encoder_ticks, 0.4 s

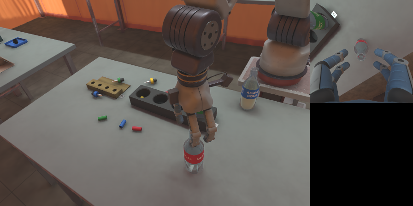R joints 14 23 105 0 52 -64, 803 -128 178, 0 0 -100, 64 77 0, 63, tips 19 -39 147, 18 40 146, -18 40 147, -18 -39 147. Torso joints 372. Base. Camera 1123 28 582, -58 -48 -66, -54 83 -13
2210,2308,3239,2048,2645,1318,63,19,-39,147,18,40,146,-18,40,147,-18,-39,147,372,0,0,2048

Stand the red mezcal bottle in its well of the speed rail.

2210,2373,3282,2048,2538,1324,63,19,-39,147,18,40,146,-18,40,147,-18,-40,147,372,0,0,2048
